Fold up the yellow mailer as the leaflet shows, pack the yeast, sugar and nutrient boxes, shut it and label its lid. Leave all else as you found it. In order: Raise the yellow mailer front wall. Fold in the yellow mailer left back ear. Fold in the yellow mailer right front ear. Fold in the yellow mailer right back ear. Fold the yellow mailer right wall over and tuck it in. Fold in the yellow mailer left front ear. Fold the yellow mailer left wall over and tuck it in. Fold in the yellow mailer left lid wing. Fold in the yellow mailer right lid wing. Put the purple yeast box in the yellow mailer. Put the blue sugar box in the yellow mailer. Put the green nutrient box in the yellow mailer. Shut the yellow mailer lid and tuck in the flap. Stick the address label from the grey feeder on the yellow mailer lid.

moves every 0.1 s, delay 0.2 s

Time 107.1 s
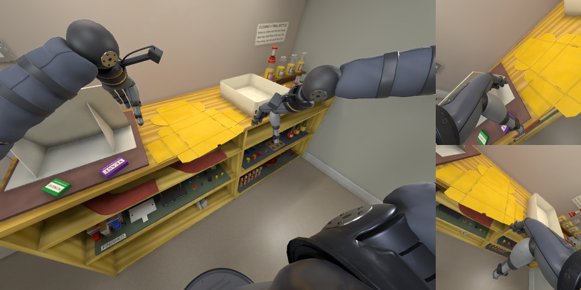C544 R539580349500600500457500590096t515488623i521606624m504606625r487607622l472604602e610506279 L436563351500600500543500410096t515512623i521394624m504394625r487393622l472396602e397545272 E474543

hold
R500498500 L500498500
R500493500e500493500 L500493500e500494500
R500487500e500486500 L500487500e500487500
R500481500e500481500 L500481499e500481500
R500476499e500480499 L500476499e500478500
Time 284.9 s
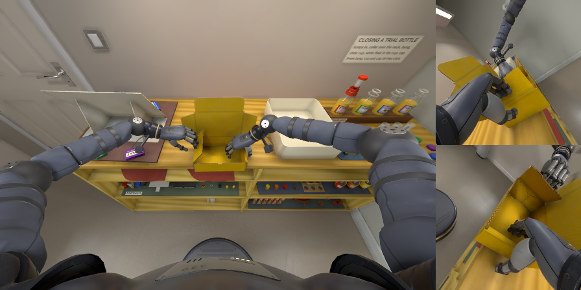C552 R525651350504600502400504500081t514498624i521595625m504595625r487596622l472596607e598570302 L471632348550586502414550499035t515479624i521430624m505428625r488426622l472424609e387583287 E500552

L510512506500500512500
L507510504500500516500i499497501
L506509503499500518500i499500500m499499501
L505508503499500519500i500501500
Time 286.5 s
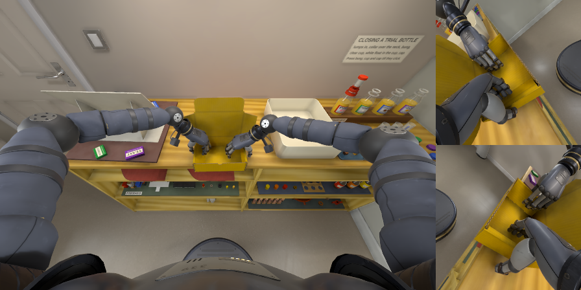C552 R525650350504600502400504500081t514498624i521595625m504595626r487596622l472596607e598570302 L476644351484599501401484498030t515475624i521431625m504429625r488433622l472431609e404563307 E500552

L498507502t501489498i500504500m500503500r500502499l500502500
L497507502t501488497i500505499m500503499r500501500l500502500
L497506502t501487497i499506499m500504499l500503500
Rm498510501 L498506502t501487497i499506499
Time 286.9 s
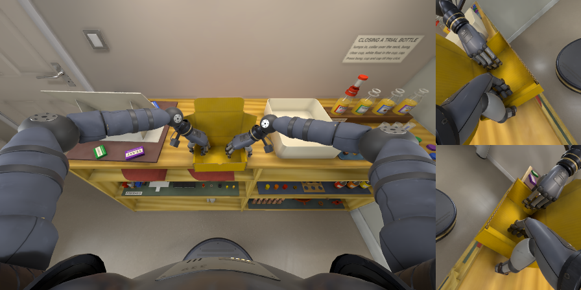C552 R525650350504600502400504500082t514498624i521595625m504595625r487596622l472596607e598570302 L475645351483599501401483498024t515473624i521435625m504432625r488435621l472432609e404564306 E500552

L498506502t501488497i499507499m500503500r500501500
L497506502t501486497i500508498l500501500
Rm499510501 L496506502t501485496i500510497m500504499r500502500l500502500
Lt501483495i500511497m500505499
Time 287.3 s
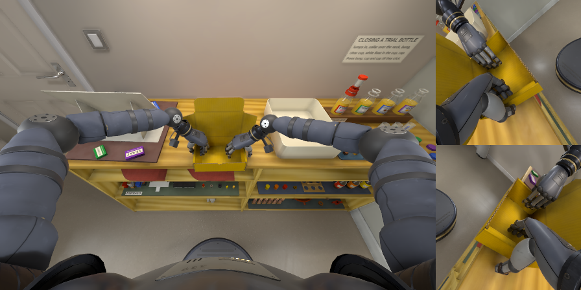C552 R525651350504600502400504500082t514498624i521595625m504596625r487596622l472596607e598570302 L475645351483599501401483498021t515470623i521435625m504434624r488435621l472435609e403564306 E500552

Lt501482495i499512497
Rm499509501 Lt502481494m500506498r500503499
hold
Rm499508501 L497507502t502480493i500514496m500507498
Lt502479492m500507497
Lt502478492i500515495m500508497
Rm500508502 Lt502477491i499515495r500503499
Lt502476491
L497505502t502475490i499516495m501509497
Rm500507502 L497504502t502474490
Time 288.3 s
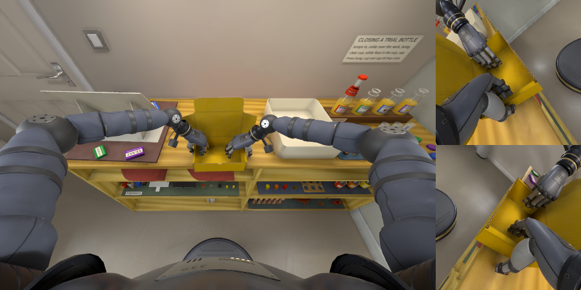C552 R525651350504600502400504500082t514498624i521595625m504596625r487596622l472596607e598570302 L474645351484599501401484498019t515469623i521436625m504434625r487436621l472437609e403564306 E500552

L497502502t503473489i499517494r501504499
L497501502
L498501502t503470488i499520493m500512496l500502500
hold
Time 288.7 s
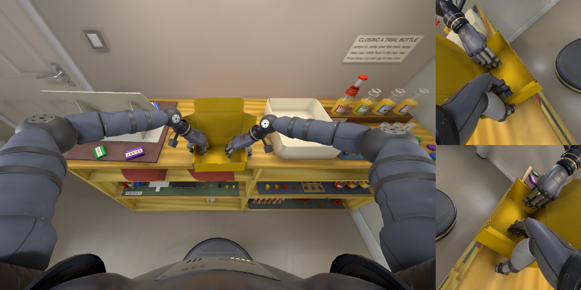C552 R525651350504600502400504500082t514498624i521595625m505595625r487596622l472596607e598570302 L474644350484599501401484498018t515468623i521436625m505434625r488436621l472437609e402564305 E500552

Rm498508502 Lt503469486i499521492m500513495r500504499
Lt503468485r500505499
Rm498508503
hold
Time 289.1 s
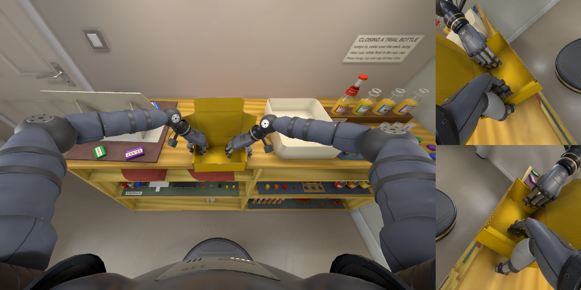C552 R525651350504600502400504500082t514498624i521595625m504595625r487596622l472596607e598570302 L474644350484599501401484498017t515467623i521436625m504435625r488437621l472438609e402564305 E500552

Li499520492r500505498
Lt504469485i499520492m500511495r500505498l501502500
Lt504471487
R503515498t501502500i500498500m499506501r500499500l500499500 Lm500508497r500502500l500502500
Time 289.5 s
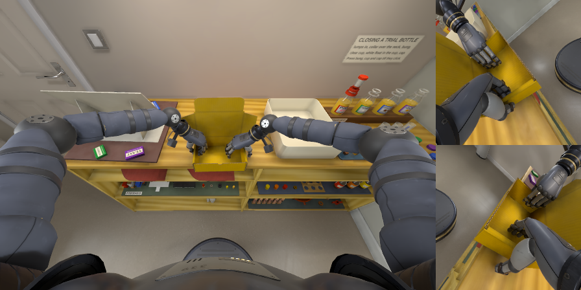C552 R525650350504600502400504500081t514498624i521595625m504594626r487596622l472596607e598570302 L473645350483599500401483498005t515461621i520442623m504441623r488441620l472439609e402564305 E500552

R503501499m499504501r500498500 L503501503i501517494m501508497l500502500
R503484500 L503503503
R501467502 L502505502
R501457502m501497499e505473502 L500506500t503472486r501503499
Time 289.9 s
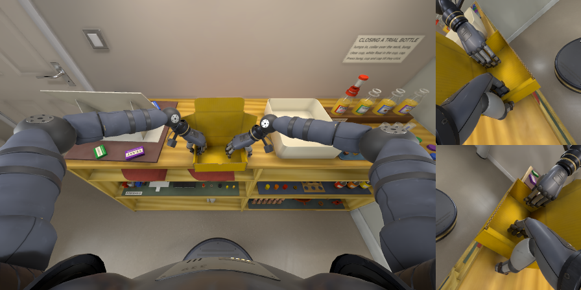C552 R526649349506600500400506500080t515500624i521593625m503597627r487594622l473595607e599568301 L473645350483599500401483498004t515461622i520443624m504442623r487442621l472441609e402564305 E500552

R498460499500503499500e506474500 L500508500
R495468498500507501500m501497499e507479498 L500509500
R490479494500515503500e510481495 L500509500
R486489489500522504500e509483495
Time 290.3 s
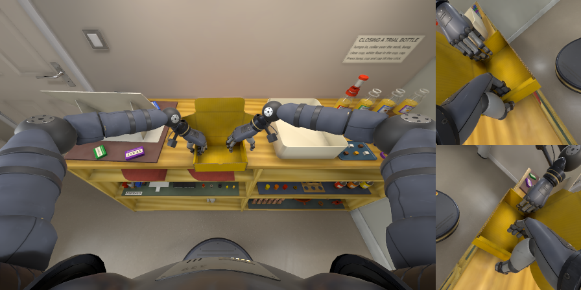C552 R525633349508600500400508503078t515500624i521593625m504594626r487594622l472595607e602558301 L474645351484599501401484498004t515462622i521443624m504442623r488442620l473442609e403565305 E500552

R484496486500525505500 L499509500t505470484m500505498
R483498486500524505500
R483499485500523505500e505497497
R482500485500524506500e507517494 Le501503500
